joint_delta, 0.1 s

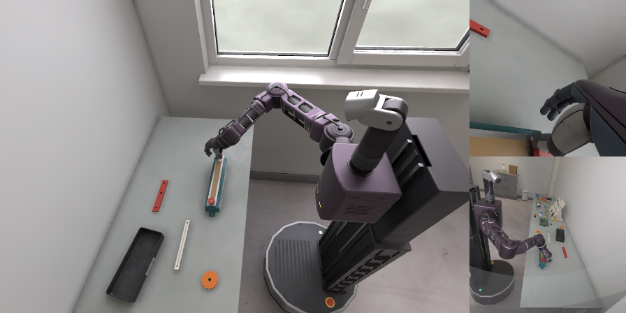R joints 89 57 -101 110 47 -77 91, 528 -258 73, 0 0 -100, 87 -49 0, 25, tips 16 24 103, 20 61 105, 6 62 105, -8 33 56, -18 33 50. Torso joints 601. Base. Camera 340 425 942, 8 -62 -78, -100 -9 -4

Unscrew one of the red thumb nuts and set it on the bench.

R496530500551488484516506t498495501i500500500m500500500r500500500l500500500 B500500500
